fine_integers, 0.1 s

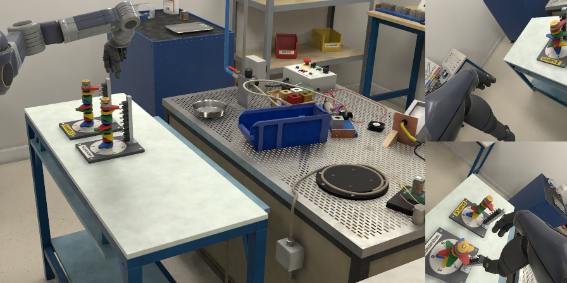R 564 -463 279, 1 0 -100, 91 42 0, 52, tips 15 13 124, 24 80 125, 6 80 125, -10 40 64, -22 40 58. L 492 -50 341, 0 0 -100, -100 0 0, 96, tips 15 12 123, 21 -106 124, 4 -106 125, -13 -107 122, -28 -104 102. Base. Camera -1335 -691 886, 91 -5 -41, -5 -100 2
56407,-46349,27897,16868,26420,-13,5219,1514,1278,12422,2372,8002,12505,585,7992,12481,-978,4045,6368,-2165,3959,5805,49164,-5040,34113,22235,-22192,-57,9600,1503,1195,12310,2112,-10564,12424,395,-10617,12530,-1257,-10692,12153,-2816,-10437,10222,0,0,0

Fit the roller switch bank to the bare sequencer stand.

54685,-42853,29307,16887,26485,-34,5229,1522,1287,12424,2369,8008,12502,502,7983,12466,-980,4055,6484,-2078,3886,5929,49160,-4993,34163,22225,-22195,-25,9600,1503,1195,12310,2112,-10563,12425,395,-10616,12531,-1257,-10692,12153,-2816,-10436,10223,3,16,1
